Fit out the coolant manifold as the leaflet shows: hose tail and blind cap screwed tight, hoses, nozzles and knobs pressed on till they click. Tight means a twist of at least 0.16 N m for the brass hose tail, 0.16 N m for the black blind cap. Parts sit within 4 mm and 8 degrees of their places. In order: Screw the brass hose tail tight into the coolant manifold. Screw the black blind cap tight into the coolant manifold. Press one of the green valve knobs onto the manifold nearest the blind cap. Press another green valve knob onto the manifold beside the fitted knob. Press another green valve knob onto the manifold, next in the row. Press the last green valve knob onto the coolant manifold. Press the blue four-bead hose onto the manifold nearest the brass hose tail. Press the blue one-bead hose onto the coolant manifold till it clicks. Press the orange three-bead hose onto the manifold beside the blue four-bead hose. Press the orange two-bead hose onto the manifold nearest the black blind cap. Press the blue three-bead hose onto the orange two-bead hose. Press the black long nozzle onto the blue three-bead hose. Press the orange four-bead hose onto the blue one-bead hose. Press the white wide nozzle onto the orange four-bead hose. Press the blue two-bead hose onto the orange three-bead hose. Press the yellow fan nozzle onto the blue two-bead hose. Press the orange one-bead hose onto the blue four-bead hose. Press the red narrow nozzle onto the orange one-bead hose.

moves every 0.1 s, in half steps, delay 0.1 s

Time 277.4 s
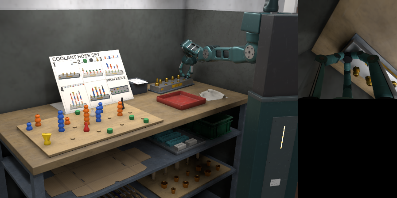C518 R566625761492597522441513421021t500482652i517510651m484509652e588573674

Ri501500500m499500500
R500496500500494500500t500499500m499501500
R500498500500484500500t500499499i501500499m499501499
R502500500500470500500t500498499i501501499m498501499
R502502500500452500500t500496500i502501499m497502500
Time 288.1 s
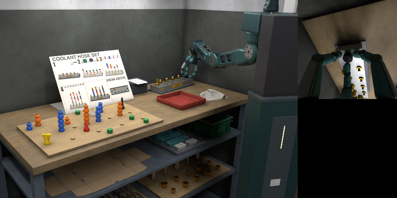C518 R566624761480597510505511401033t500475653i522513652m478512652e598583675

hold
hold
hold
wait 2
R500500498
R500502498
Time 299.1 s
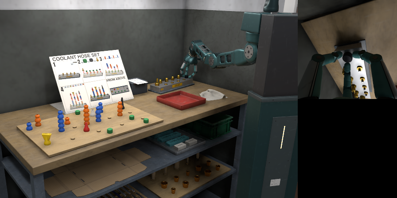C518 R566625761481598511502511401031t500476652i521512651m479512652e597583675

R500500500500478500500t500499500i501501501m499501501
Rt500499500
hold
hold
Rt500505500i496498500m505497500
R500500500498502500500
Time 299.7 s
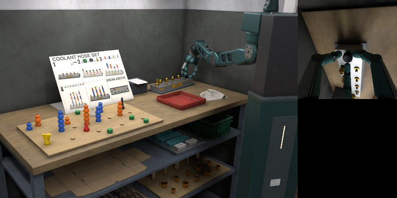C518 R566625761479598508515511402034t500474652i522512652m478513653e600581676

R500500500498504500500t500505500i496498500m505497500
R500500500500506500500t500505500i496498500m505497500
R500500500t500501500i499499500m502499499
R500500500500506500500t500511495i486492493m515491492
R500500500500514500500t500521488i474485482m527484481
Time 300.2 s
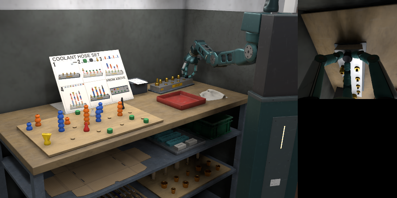C518 R566625761480598508512511401025t500479653i519511653m482510653e599581676

R500500500500526500500t500528483i467481474m534480473
R500498498500542498500i468482476
R498498498500556498500m533481475
R498498498500564500500i470482478
R498498498500562500500
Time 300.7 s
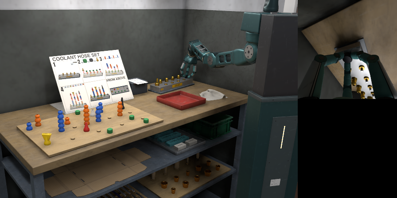C518 R566625761484598514478510403021t500481651i516509651m483510652e595582675

R498498498500552500500
R498496498500538500500
R500496500502520500500
hold
R500496500500502500500
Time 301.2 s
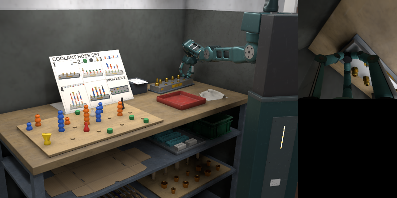C518 R566625761490598519447511416021t500482651i516509651m483510652e589573675

hold
hold
hold
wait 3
R500494502
hold
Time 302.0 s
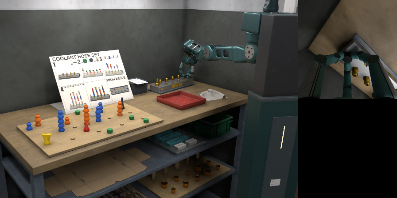C518 R566625761490598518446510416021t500482651i516509651m484510652e589571675

hold
hold
R500494500502498500500t500515493i481490490m520488489
R500494500502496500500t500501499i498499499m502499499
R500494502500496500500t500499500i501500500m499500500
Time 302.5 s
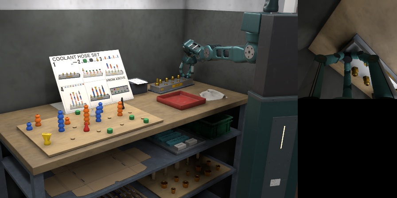C518 R566625761490598518447510416022t500481652i517510651m483510652e589571675

R500496502500494500500t500499500i501500500m499501500
R502498500500484500500t500498499i500500499m499501499
R502502498500474500500t500497500i500500499m498501500
R502504500500458500500t500497500i501501499m497501500
R502502502500442500500
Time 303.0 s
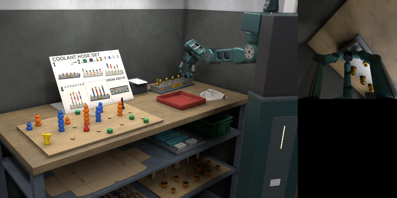C518 R566624761487598517460511409027t500478651i519511651m481511652e591576675

R502502502498434502500
R502500502500436502500t500499500m498501500
R502500502500448500500t500498501i501500501
R502500502500462500500i501501501
R500498500500478502500t500498501
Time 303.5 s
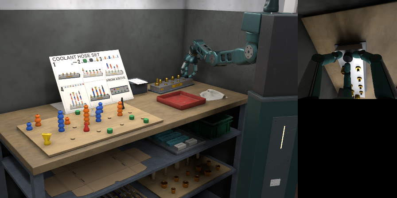C518 R566624761481598508510510401032t500476652i521512652m478512652e598580676

hold
Ri501501500
R500500500
Rt500503500i498499500m502499500
R498502500500504498500t500505500i497498500m504498500
R498504498500506498500t500505500
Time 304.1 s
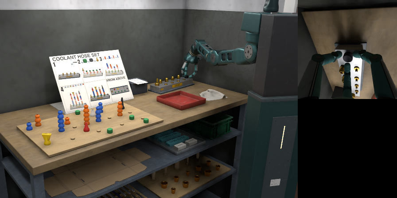C518 R566624761480598507516510402032t500476653i521512652m479512652e600579677

Rt500505500i496498500m504498500
R500502498500504500500t500505500i496498500m504498500
R502500500500506500500t500500499i501500500m504498500
R500502500500508500500t500506497i494497497m506496497
R500502500500514500500t500517492i481489489m519489489
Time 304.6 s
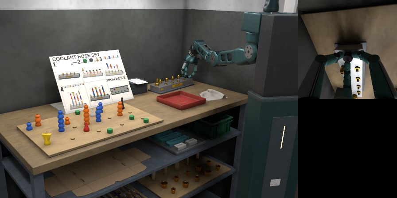C518 R566625761481598508511510401025t500480653i519511653m482510653e599580677

R500500500500524500500t500522489i475485484m525486483
R500500498500540500500i476486485m524486484
R500498498500554498500
R498498498500562498500i477487487
R498498498500562500500
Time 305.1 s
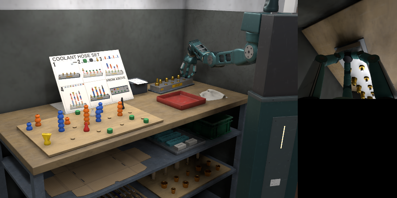C518 R566625761485598514478510403021t500482652i517510651m484509652e595581675

R500498498502550500500t500521489i476486485m525485483
R500498498502536500500t500524487i473484482m528484480
R500498498500520500500t500520490i477487486m524486485
hold
Rt500521489i476486485m525485483
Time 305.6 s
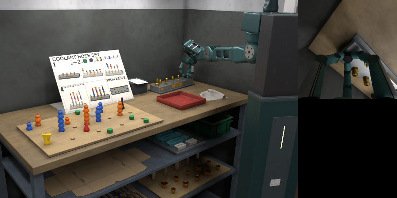C518 R566625761490598518447511416021t500482652i517510651m484509652e589573675

Rt500524487i473484482m528484480
Rt500519490i478487487m523486485
R500498500500498500500t500507497i492495496m508495496
Rt500499500i501500500m499500500
R500498500500496500500t500499500i501501500m499501500
R500500500500494500500t500498500i501501500m499501500
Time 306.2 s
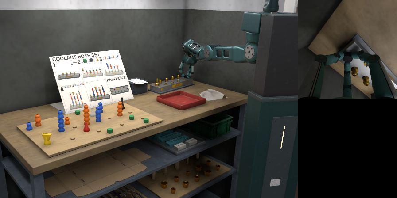C518 R566625761490598518448511415024t500480652i518511652m482510652e589571675

R500500500500484500500t500498500i501501500m499501500
R500500500500474500500t500496500i503502500m497502500
R502500500500458500500
R502500502500444500500t500497500
R504500502500436500500m498501500
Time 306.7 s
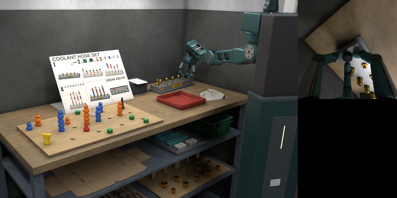C518 R566625760487598515470511405032t500476653i522512652m479512652e592578674

R502500502500438502500t500499500
R502500502500448502500t500499500
R502500502500462500500i500500501
R500500500500480500500
R500500500
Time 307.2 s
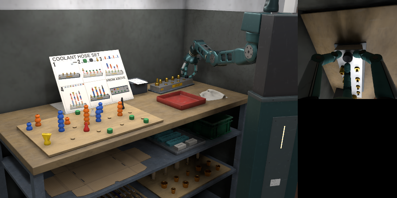C518 R566625761481598508515510402034t500474653i522513652m478513652e599580677

Ri501500500
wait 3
R500502500
R500504500
hold
Ri501501501
hold
hold
R500502500t500505500i498499501m504498500
R500502500500502500500i497498501
R500502500500504500500t500505500m504498500
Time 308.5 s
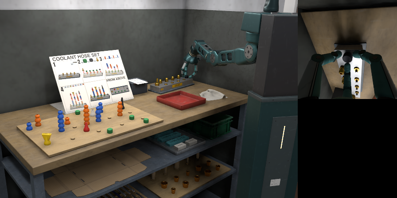C518 R566625761481598508515511402033t500475653i521512652m478513652e599579677

R498502500500504502500t500505500i496498500m504498500
R500502500500504500500t500503500i496498500m504497500
R500502500500508500500t500505498i494496497m506496497
R498502500500520500500t500516492i481489489m520489488
R498502500500536500500t500526485i470483478m530482478
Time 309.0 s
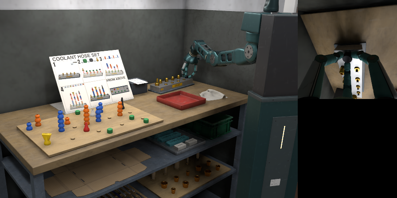C518 R566625761481598508511511401024t500480653i518510653m482510653e599580676

R498500498500560500500t500528483i468481475m533481475
R498500498500578500500i468482476
R498498498500572500500i469482477
R498498498500554500500t500526484
R498498500500530498500
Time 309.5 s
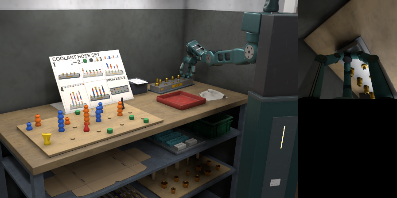C518 R566625761487598516461510408020t500482652i516509651m483510652e592578675

hold
hold
hold
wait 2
R500496500
R498496500
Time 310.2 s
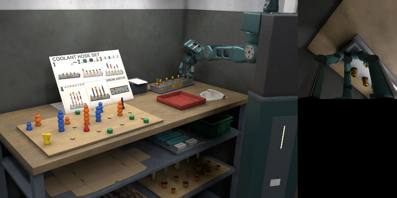C518 R566625761490598517450510414020t500482652i516509651m483510652e589571675

hold
hold
Rt500520489i476486484m525485483
R498496500500496502500t500507497i491495496m509495496
Rt500499500i500500501m499500500
R500496502502494500500t500499500i501500500
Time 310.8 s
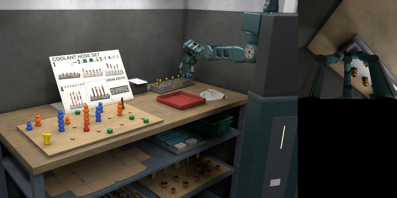C518 R566625761490598517450510414021t500481652i516510651m483510652e590572675

R500498500502486500500t500499500i501500500m499501500
R500502500500474500500t500498500i500500499m498501500
R502502500498458500500t500497500i501501499m497502500
R502502502498446500500t500497499i501501498
R504502502500438500500
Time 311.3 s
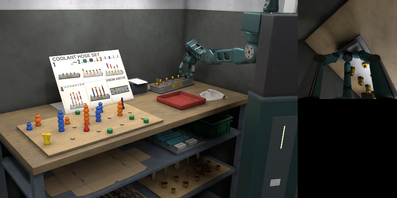C518 R565624761487598515467510406028t500477652i520511652m481511652e592578675

R502500502500440500500t500500499
R502500502500450500500t500500501i500500501
R502498502500464502500t500499500i501501501m499501500
R500500500500480502500t500498501i501501502
hold
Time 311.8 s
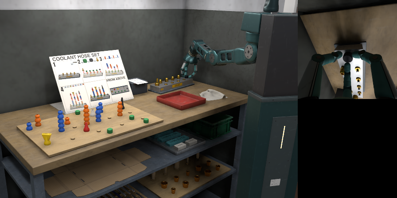C518 R565625761481598507513510401032t500476652i521512651m479512652e599579677

R500500500i501501501
hold
hold
hold
hold
R500502498
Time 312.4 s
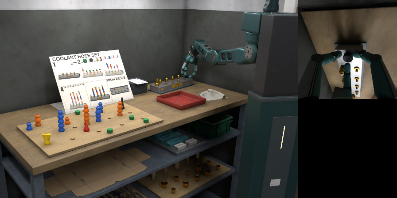C518 R566625761481598507516510402034t500474652i522513652m478513652e599578677

R502502498
hold
Ri501501500
R500502500
hold
Rt500505500i497498501m504498500
R500500500500502500500
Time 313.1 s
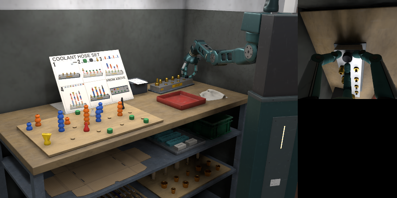C518 R566625761481598507516510402034t500474652i521512652m478513652e599579677

R498500500500504500500t500505500
R498500502500504500500t500505500i496498500m504498500
R498500500500504500500t500500499i498499500m504498500
R500500500502506500500t500505498i493496497m506497498
R500502500502514500500t500516492i480488488m519489489
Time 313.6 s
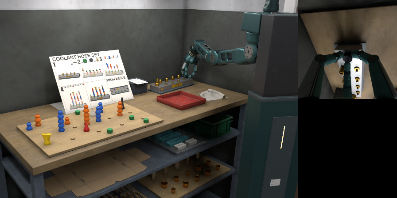C518 R566625761481598507513510401026t500479653i518511653m482511653e599579677

R498502500500526500500t500526486i469482477m530483478
R498500500500546500500t500528484i467481475m533481475
R498498498500570500500
R498498498500576500500t500526485
R498498500500564500500
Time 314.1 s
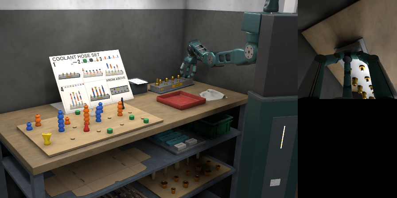C518 R566625761485598514474510404021t500481652i516509651m483510652e595581675

R498498500502540498500
R498498500502518498500
hold
hold
R500498500500498500500t500520489i475486484m525486483
